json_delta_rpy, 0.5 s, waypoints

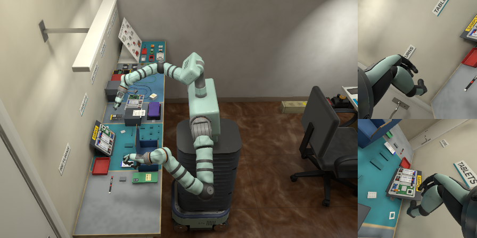R 575 -158 186, 32 6 -94, 30 94 16, 19, tips 13 17 90, 14 62 91, 6 37 62. L 430 402 270, 56 5 -83, -82 17 -54, 12, tips 15 -22 90, 14 -56 92, 6 -37 62. Base. Camera 190 1380 1450, -1 -75 -66, -100 2 0

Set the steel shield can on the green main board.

{"right": {"position": {"x": -5.6, "y": 31.4, "z": -77.0}, "rotation": {"roll": -4.9, "pitch": 13.6, "yaw": 29.4}, "thumb": {"thumb_x": 0.0, "thumb_y": -0.1, "thumb_z": 0.0}, "index": {"index_x": 0.0, "index_y": 0.0, "index_z": -0.1}, "middle": {"middle_x": 0.0, "middle_y": 0.0, "middle_z": 0.1}}, "left": {"position": {"x": 0.1, "y": 0.4, "z": -0.2}, "thumb": {"thumb_x": 0.1, "thumb_y": -0.2, "thumb_z": 0.1}, "index": {"index_x": 0.4, "index_y": 0.8, "index_z": 0.0}, "middle": {"middle_x": 0.0, "middle_y": 0.0, "middle_z": -0.7}}}
